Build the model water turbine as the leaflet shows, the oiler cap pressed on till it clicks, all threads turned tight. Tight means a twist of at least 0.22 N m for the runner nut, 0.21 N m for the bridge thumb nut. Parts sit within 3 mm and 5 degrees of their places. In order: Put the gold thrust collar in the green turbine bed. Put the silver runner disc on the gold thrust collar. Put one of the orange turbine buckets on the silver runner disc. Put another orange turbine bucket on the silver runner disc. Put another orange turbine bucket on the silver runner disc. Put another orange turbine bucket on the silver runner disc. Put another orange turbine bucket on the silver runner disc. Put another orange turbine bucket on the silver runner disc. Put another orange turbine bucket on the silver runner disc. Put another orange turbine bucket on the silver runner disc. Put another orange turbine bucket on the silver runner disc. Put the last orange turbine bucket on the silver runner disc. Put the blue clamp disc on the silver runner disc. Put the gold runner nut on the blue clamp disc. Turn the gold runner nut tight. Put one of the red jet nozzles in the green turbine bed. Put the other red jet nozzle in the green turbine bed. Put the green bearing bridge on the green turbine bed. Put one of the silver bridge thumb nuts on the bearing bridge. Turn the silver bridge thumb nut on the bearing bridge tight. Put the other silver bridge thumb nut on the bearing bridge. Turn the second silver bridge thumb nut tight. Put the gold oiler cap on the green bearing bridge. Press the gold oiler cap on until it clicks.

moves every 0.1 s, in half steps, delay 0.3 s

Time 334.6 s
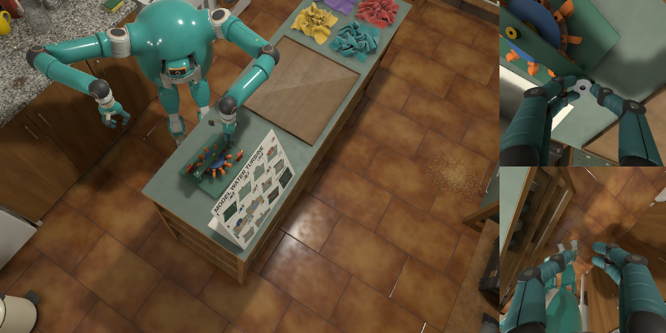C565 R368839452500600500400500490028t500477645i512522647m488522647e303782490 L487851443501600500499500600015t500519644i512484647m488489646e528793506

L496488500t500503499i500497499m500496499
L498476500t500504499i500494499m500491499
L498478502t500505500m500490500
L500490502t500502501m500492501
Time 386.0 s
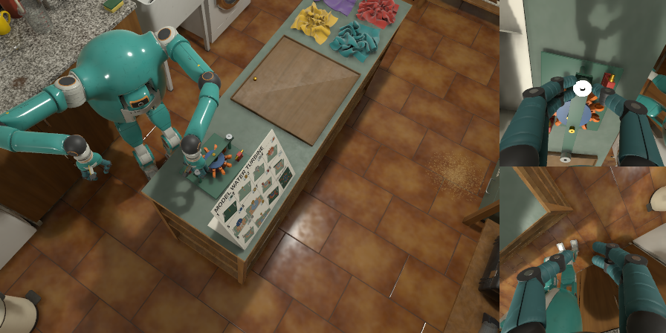C565 R357839393500600500410500457028t500477645i512522647m488522647e284782406 L454850400500600499411500546023t500523645i512482647m488482647e467797474

Lt500499500i500499500
hold
hold
hold
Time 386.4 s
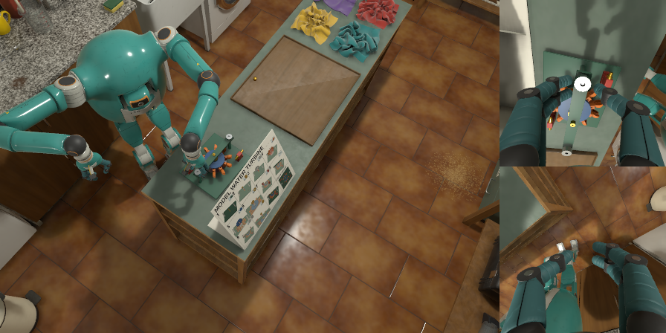C565 R357839393500600500410500457028t500477645i512522647m488522647e284782406 L454847400500600499411500546031t500524645i512476647m488476647e467796474

L500502500
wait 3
L505482512501498498500t500504501i500496500m500496500
L511466528501494498500t500504501
L526472557500486500500t500504500
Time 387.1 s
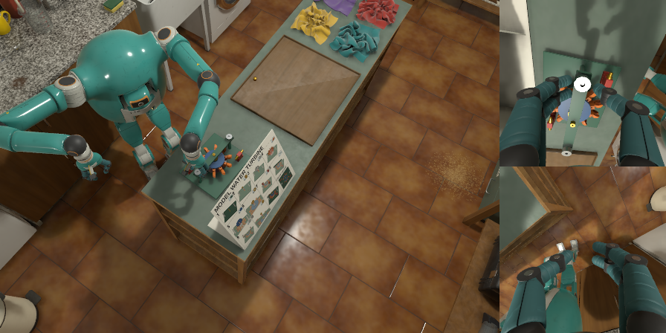C565 R357839393500600500410500457028t500477645i512522647m488522647e284782406 L454847400500600499411500546031t500524645i512476647m488476647e467796474

L538490585500480500500
L547500601502476501500
L547504605501476503500e573492596
L546506602502476501500
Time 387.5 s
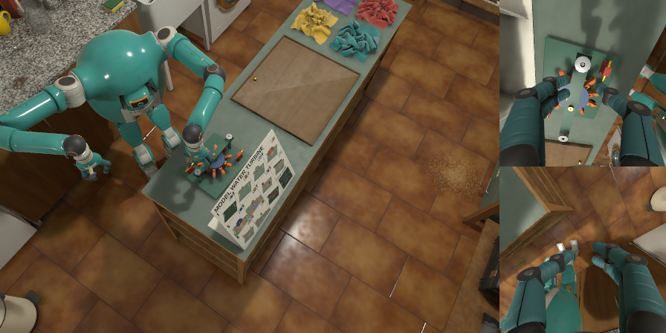C565 R357839393500600500410500457028t500477645i512522647m488522647e283782406 L459842412501600499407501538039t500529646i512473647m488473647e478793484

L545504604502474501500
L546506602502474501500
L546506602500476500500
L544508602500476500500
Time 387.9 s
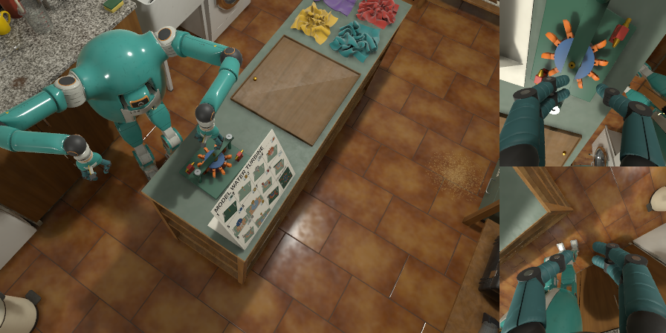C565 R357839393500600500410500457028t500477645i512522647m488522647e283782406 L469843435501600499402501520039t500529646i512473647m488472647e492791506

L546510602502476501500
L544514602502476501500
L545518600502476501500
L545520600502476501500
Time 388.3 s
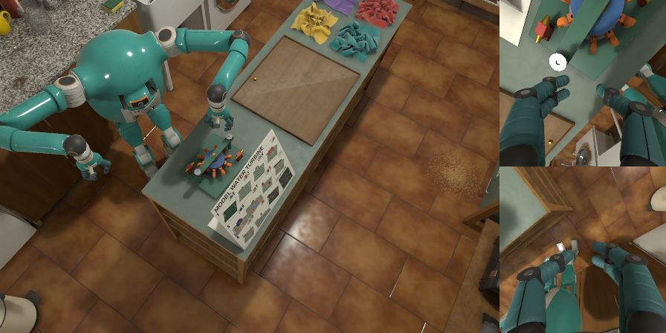C565 R357839393500600500410500457028t500477645i512522647m488522647e283782406 L479844458501600499400501501039t500529646i512473647m488472647e499791530

L545520600502476501500
L545518600500476500500
L543518599500476500500
L544520602502474501500
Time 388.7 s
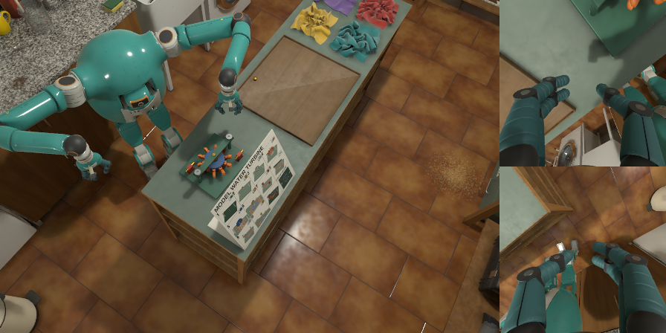C565 R357839393500600500410500457028t500477645i512522647m488522647e283782406 L489849480501600500402501482039t500529646i512473647m488472647e497790555

L544520602502476501500
L544520602500476500500
L545520600500476500500e447482572
L543520599500476500500
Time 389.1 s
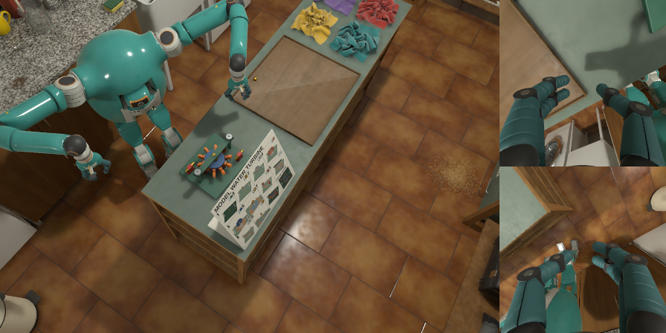C565 R357839393500600500410500457028t500477645i512522647m488522647e283782406 L500853505501600500407500462039t500529646i512473647m488472647e488786576

L544520597500476500500
L543520599503476499500
L541518594503476499500
L537518580500480500500
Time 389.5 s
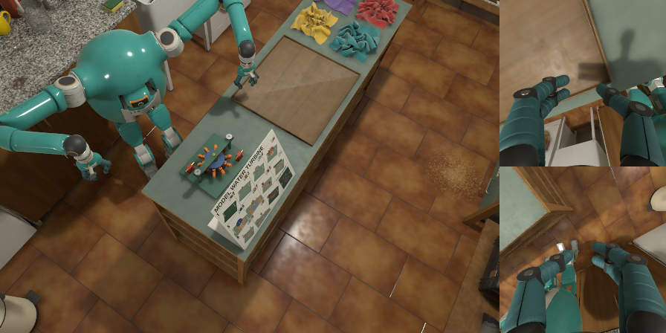C565 R357839393500600500410500457028t500477645i512522647m488522647e283782406 L509857525500600499415500448039t500529646i512473647m488472647e476782591

L530520566500484500500e478500518
L519520543501490498500
L510520520
L504512506500498500500
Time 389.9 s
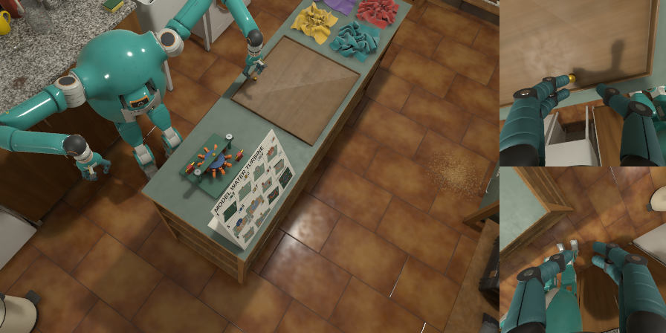C565 R357839393500600500410500457028t500477645i512522647m488522647e284782406 L516862543500600500424500435039t500529646i512473647m488472647e469779596

hold
L500500500
hold
hold
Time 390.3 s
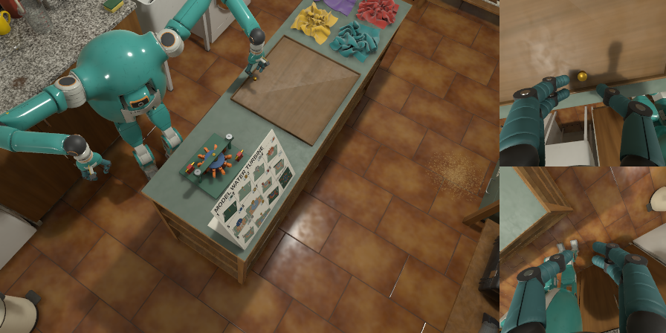C565 R357839393500600500410500457028t500477645i512522647m488522647e283782406 L518864546501600500425501433039t500529646i512473647m488472647e469780596

L500518500t500495500i500506500m500506500
L500538500
L503546499t500495500m500506500
L502544501t500495500i500506500m500506500
L500534500501500498500t500495500i500506500m500506500
L500522500t500495500i500506500m500506500
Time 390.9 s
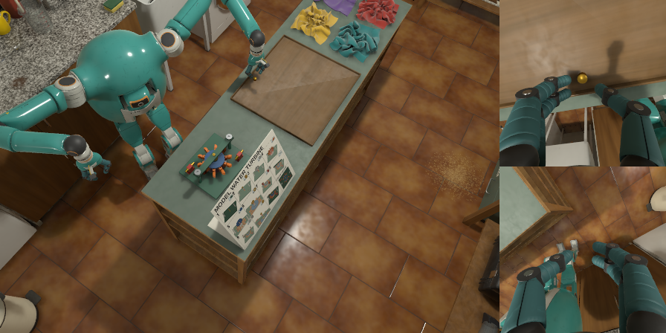C565 R357839393500600500410500457028t500477645i512522647m488522647e284782406 L518870546501600500425501433030t500525646i512477647m488477647e471780595

L498512499t500495500i500506500m500506500
L500506500t500495500i500506500m500506500
Lt500495500i500506500m500506500
Lt500495500i500506500m500506500
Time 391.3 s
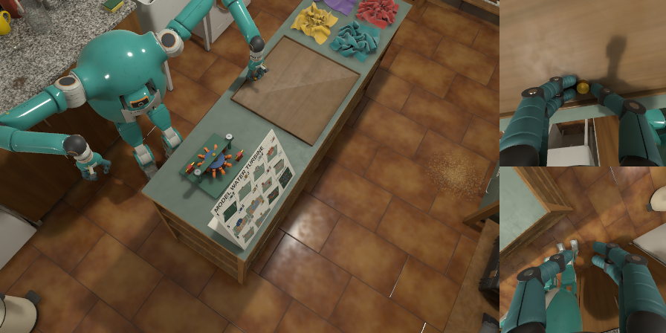C565 R357839393500600500410500457028t500477645i512522647m488522647e284782406 L518876546501600501425502433018t500519645i512483647m488484647e473781593

Lt500500499i500503500m500504500
Lt500494498i500505498m500506498
Lt500488495i500508496m500509496
Lt500483493i500511495m500512495
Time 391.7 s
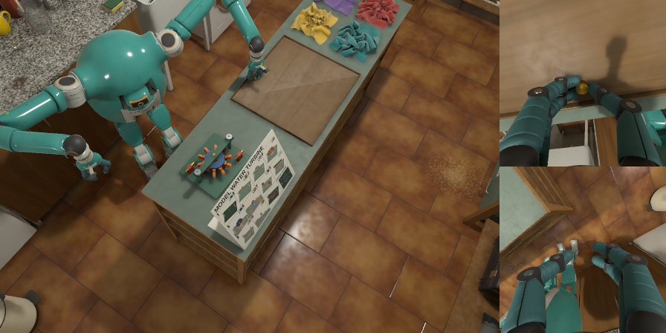C565 R357839393500600500410500457028t500477645i512522647m488522647e284782406 L518876546502600501425502433011t500517646i512489647m488487648e473781593

hold
Lm500512495
L500500500
L498482499
L495462491
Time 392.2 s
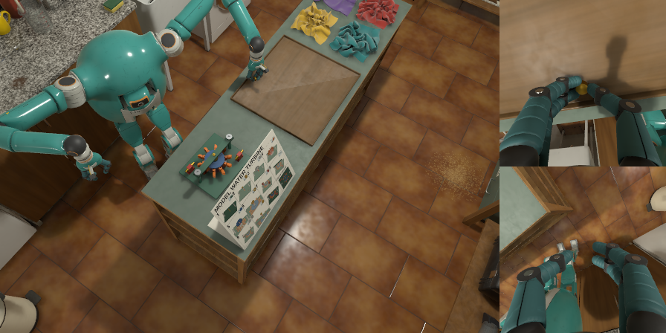C565 R357839393500600500410500457028t500477645i512522647m488522647e284782406 L518876546501600501425502433008t500515645i512490646m488488647e473781593

L484448463
L473446436
L468458415
L466470406
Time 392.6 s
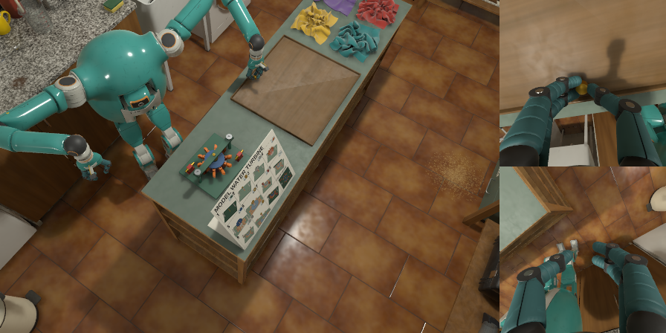C565 R357839393500600500410500457028t500477645i512522647m488522647e284782406 L516869542501600501425501433008t500514645i512490646m488488647e472780594

L464476405
L462476404
L462476404
L461476401
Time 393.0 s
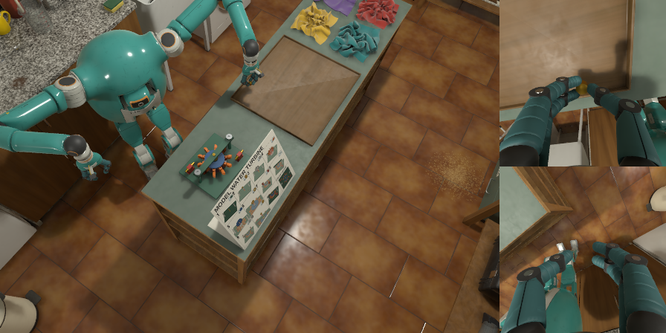C565 R357839393500600500410500457028t500477645i512522647m488522647e284782406 L509861522501600501425502433008t500514645i512490646m488488647e479782588

L463476402
L463474402501500498500e546518420
L462474404e539512415
L462474404e532508407
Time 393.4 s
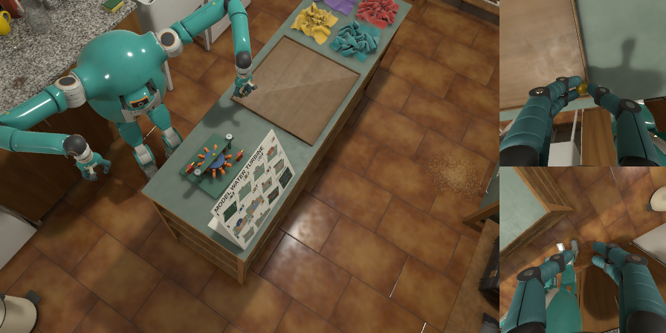C565 R357839393500600500410500457028t500477645i512522647m488522647e284782406 L501856501501600500426501433008t500514645i512490646m488488647e490787574

L462478404
L462476404
L462476404
L461476401498500499500
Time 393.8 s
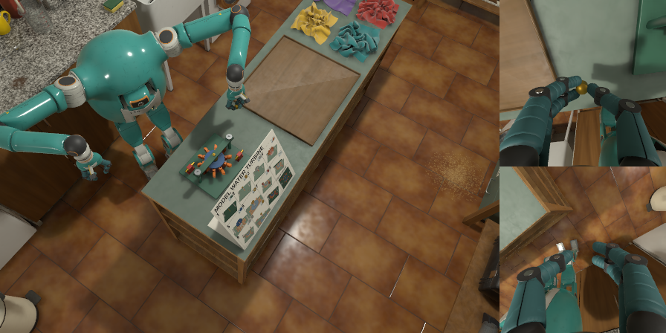C565 R357839393500600500410500457028t500477645i512522647m488522647e284782406 L492850479502600501426502433008t500514645i512490646m488488647e498790553

L461478401
L461480401
L461486401
L461490401e470494401
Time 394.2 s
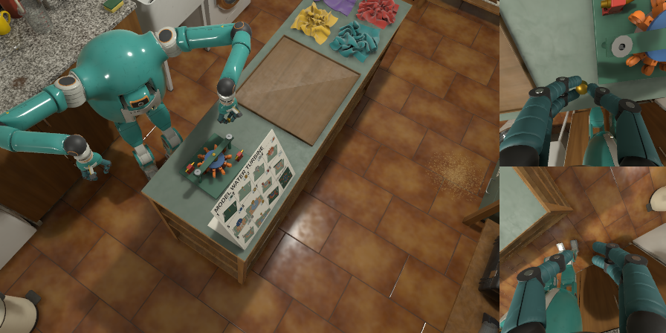C565 R357839393500600500410500457028t500477645i512522647m488522647e284782406 L484845457502600501426502433008t500514645i512490646m488488647e499791530

L462494404
L464496409
L471508423
L478514440
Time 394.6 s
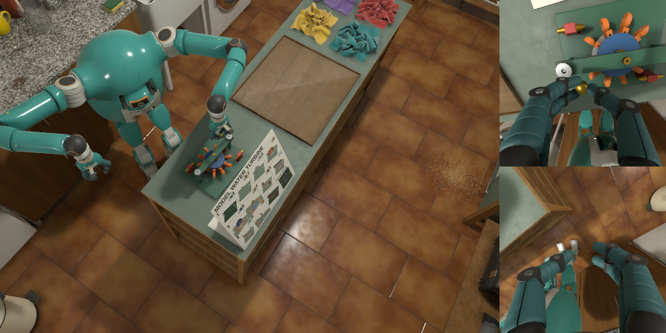C565 R357839393500600500410500457028t500477645i512522647m488522647e284782406 L476843436502600501426502433008t500514645i512490646m488488647e492791507

L488520465
L494522486
L499516497
hold
